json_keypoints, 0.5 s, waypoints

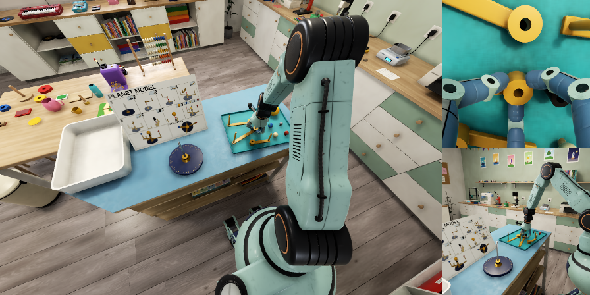R 470 -195 27, 21 -9 -97, -33 -94 1, 23, tips 0 -17 145, 17 9 145, -19 11 145. Base. Camera 36 185 705, 48 -19 -86, -36 -93 0
{"arm": {"points": [444.6, -184.5, 144.0, 476.8, -174.9, 26.9, 462.6, -215.1, 27.4], "thumb": [0.0, -16.7, 145.0], "index": [17.2, 9.3, 145.0], "middle": [-19.0, 10.6, 145.4]}, "base": [0.0, 0.0, 0.000]}

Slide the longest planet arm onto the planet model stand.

{"arm": {"points": [442.7, -168.5, 193.8, 471.1, -164.2, 76.5, 464.2, -191.0, 77.1], "thumb": [0.0, 9.2, 128.5], "index": [-16.7, -8.5, 119.1], "middle": [16.5, -9.7, 118.1]}}
